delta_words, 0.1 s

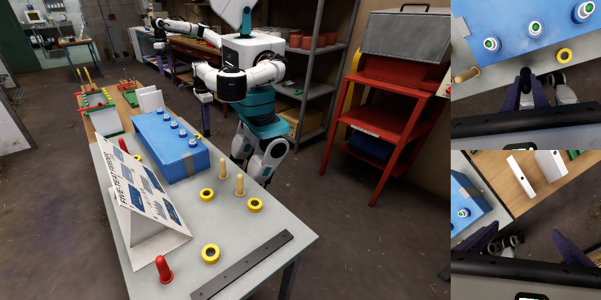R -381 367 1410, 0 100 0, 17 0 99, 128. L -111 494 912, 0 100 0, -41 0 91, 23. Base. Camera 643, -3 57 82, 100 4 0

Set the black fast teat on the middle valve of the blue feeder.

R right 0 L left 34 up 30 away 31 tipaway 0 close 3 B500500500
